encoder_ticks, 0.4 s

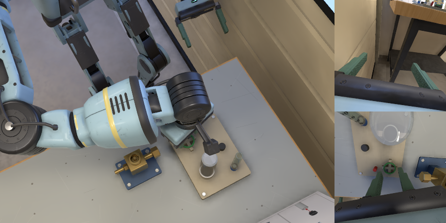R joints 98 23 -78 92 -105 96 60, 510 -84 908, 1 -1 -100, 13 -99 1, 38. L joints -32 4 -3 120 -50 12 -136, 256 198 738, 92 -25 -29, -27 -96 -4, 110. Torso joints 436. Camera 742 -283 1789, -32 21 -92, 61 79 -3
3161,2307,1156,3096,859,3141,2725,38,1686,2094,2013,3414,1479,2188,501,110,436

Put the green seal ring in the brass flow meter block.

3155,2308,1153,3096,851,3133,2724,38,1686,2094,2013,3414,1479,2188,501,110,436
